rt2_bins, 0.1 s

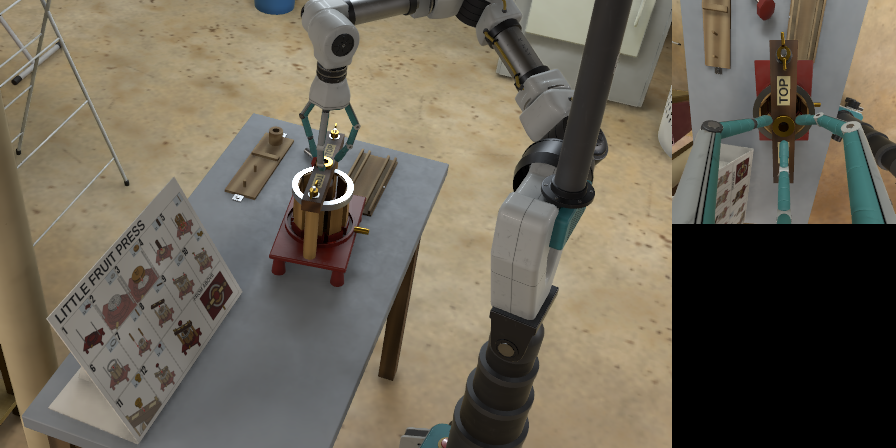R 504 -87 247, 0 0 -100, -98 20 0, 41, tips 0 -27 199, 24 14 199, -23 13 199. Base. Camera -194 1241 1378, 33 -67 -66, -87 -50 7

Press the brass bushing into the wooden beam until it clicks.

0 128 128 127 128 128 128 202 128 130 128 126 127 128 130 127 128 128 128 128
